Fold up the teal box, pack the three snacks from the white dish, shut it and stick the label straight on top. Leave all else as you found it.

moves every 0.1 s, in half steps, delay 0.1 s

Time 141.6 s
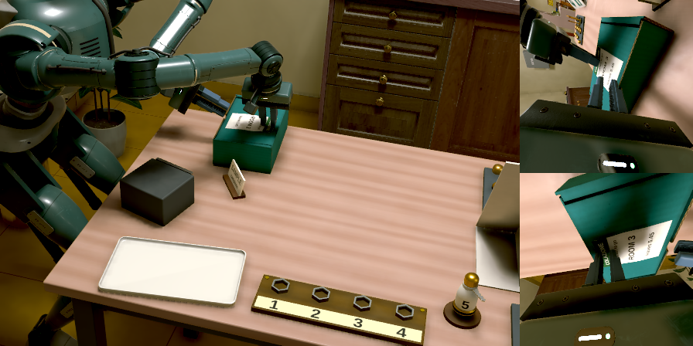C534 R515726635508594534402501521013e449667576 L489720641588543481458590509012e475658708

L497468570506498523500e499460590
L508468572508498529540
L513470571506500533540
L518472572507500535540
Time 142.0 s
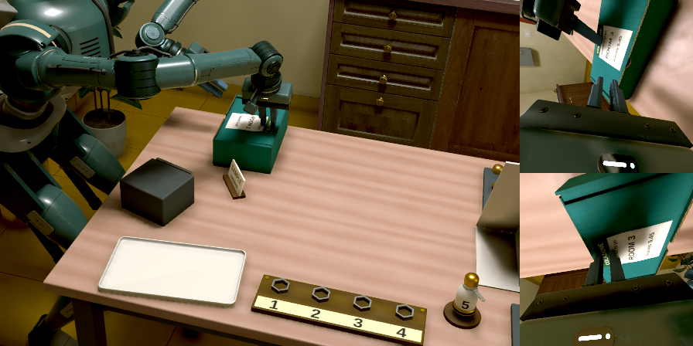C534 R515726635508594534402501521013e449667576 L489712658577562484439578513027e474651731

L520470572507500537540
L519470570507500537540
L519472570509500535535
L522470571509500535500
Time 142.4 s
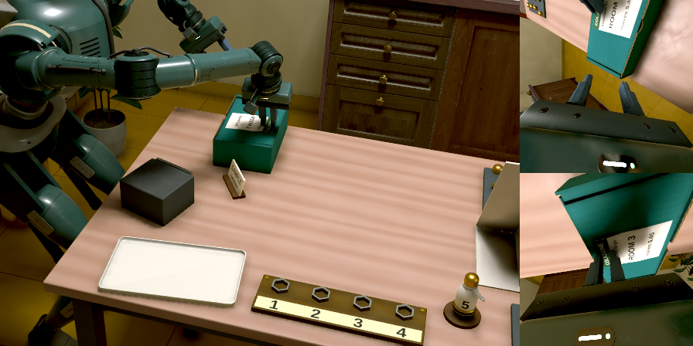C534 R516726635508594534402501521013e449667576 L493705674557582489420558517063e468651754

L520470572507500535500e469504561
L517472566506500533500e474502546
L511482539504500522500
hold
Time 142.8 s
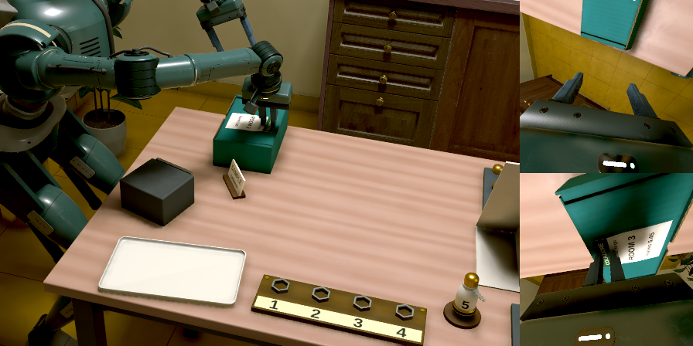C534 R516726635508594533402501521013e449667576 L497699687538592492410539519080e463652765

L502502500
hold
R498512500
R490496502
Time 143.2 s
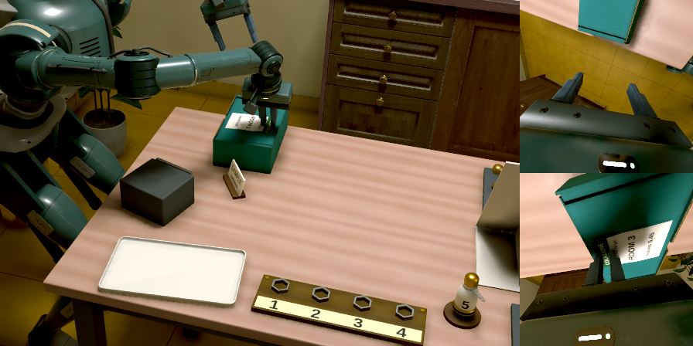C534 R515726635508594533402501521014e449667576 L497699687537593492409537519080e463652765

R478480504
R463478509
R455492511
R465512507 L500500500
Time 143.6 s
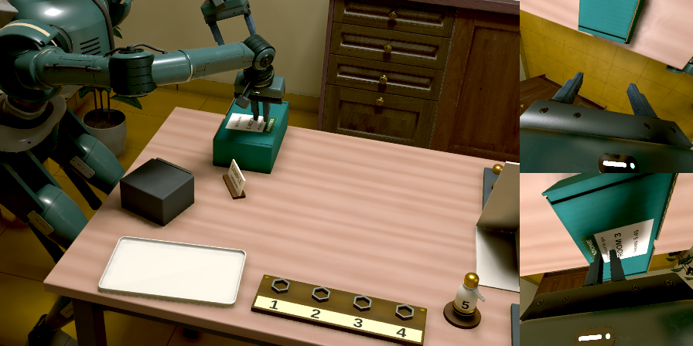C534 R507723637507594533402500521013e445663572 L497699687537593492409537519080e463652765

R482522503
R492524501
R498520500
hold
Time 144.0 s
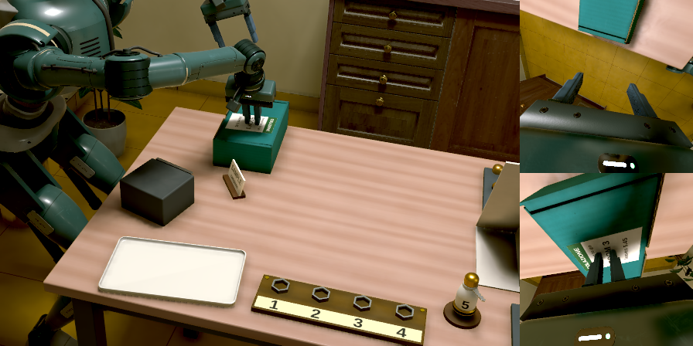C534 R506726637508594534402501521013e445664570 L497699687537593492409538519080e463651765

R498516500
hold
R498512500
R492496501
R482478503
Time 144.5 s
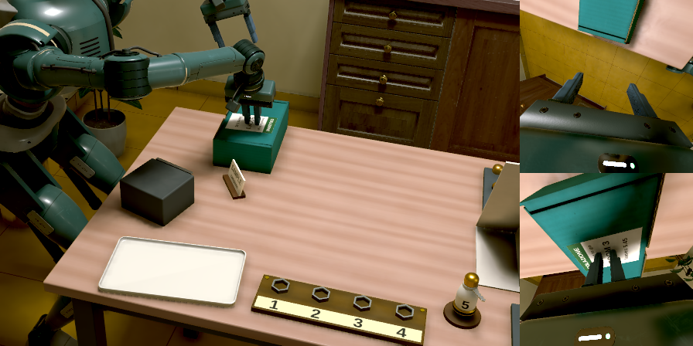C534 R505725637507594533402500521013e444664570 L497700687537593493409537519080e463652765

R467476506
R455492511
R467512506
R482522503
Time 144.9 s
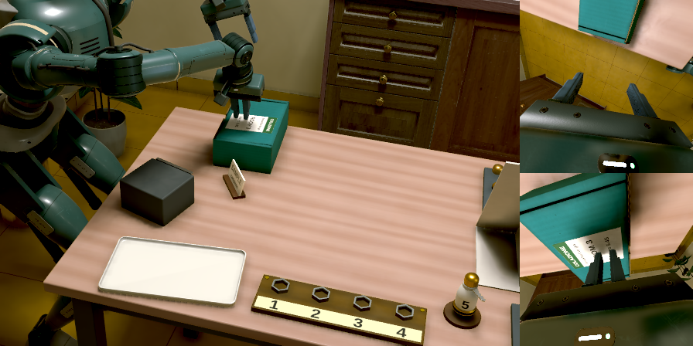C534 R497724639507594533402500521013e441662567 L497699687537593492409537519080e463652765

R492524501
R496520501
R498514500
hold
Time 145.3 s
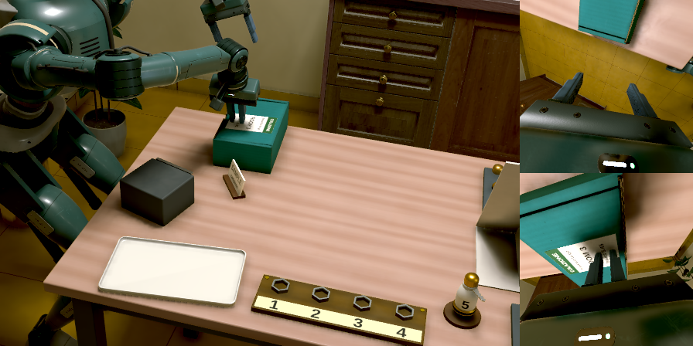C534 R497726639508594534402501521014e441663566 L497699687537593492409538519080e463651765

hold
R501478494500500502540
R503444485500500502540
R511426461502500500540
R514432436502500500540
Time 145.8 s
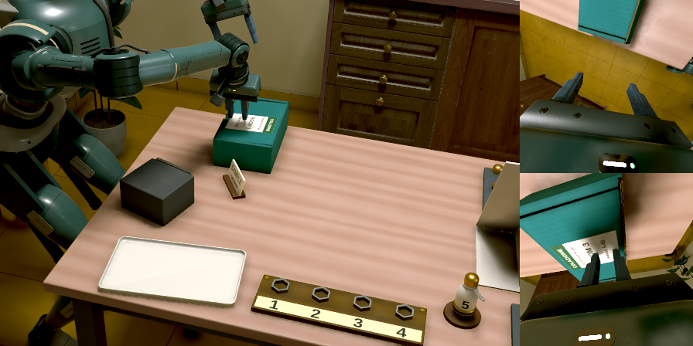C534 R497719637507594534402500521033e439659564 L497699687537593493409537519080e463652765

R518444423504500501540
R517454428
R512466445502500500500
R507478462
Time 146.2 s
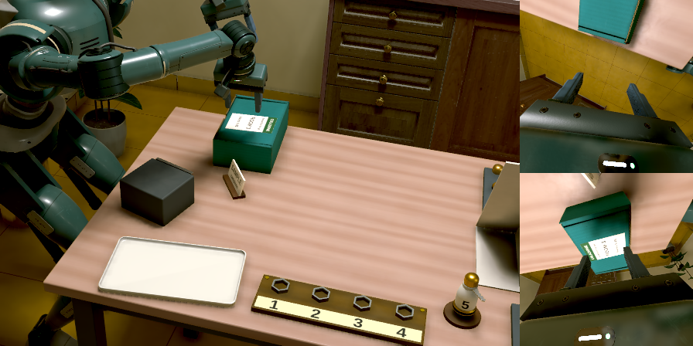C534 R501707621507593536402500521069e433659559 L497699687537593492409537519080e463651765

R504490479
hold
hold
hold
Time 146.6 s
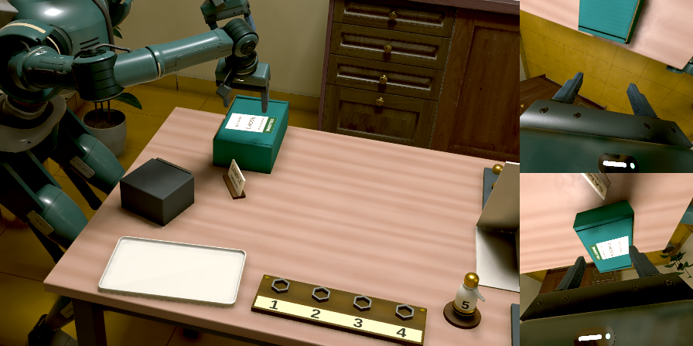C534 R501705617508593536402500521078e433659558 L497699687537593493409537519080e463651765

R500500500
hold
hold
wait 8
R500500500502500500500
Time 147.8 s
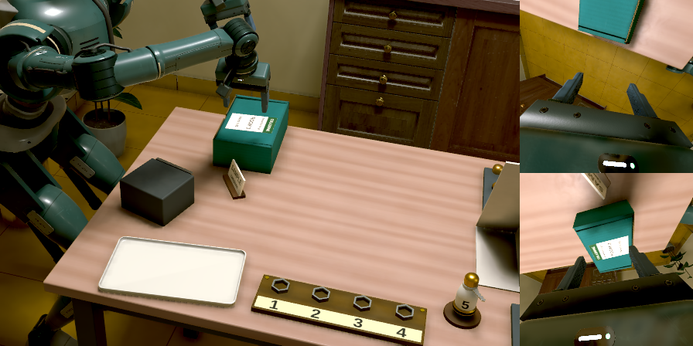C534 R501705617508593536402500521078e433659559 L497699687537593493409537519080e463651765

done
